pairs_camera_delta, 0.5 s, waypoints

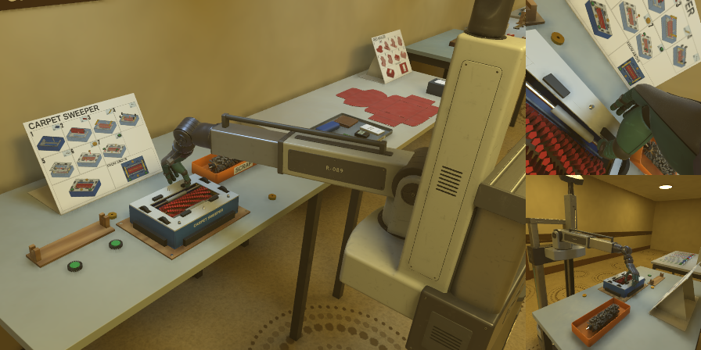R -274 22 1664, 21 81 55, -79 -19 58, 58, tips 15 11 122, 21 84 123, 4 84 123, -12 84 119, -28 85 105. Base. Camera 912, 8 -88 -48

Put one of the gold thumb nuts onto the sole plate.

position x=+3 y=-35 z=-19 grip=+1 thumb thumb_x=+0 thumb_y=+0 thumb_z=+0 index index_x=+0 index_y=+1 index_z=+0 ring ring_x=+0 ring_y=+0 ring_z=+0 little little_x=+1 little_y=-1 little_z=+0 | base forward=+0 left=+0 turn_left=+0.0
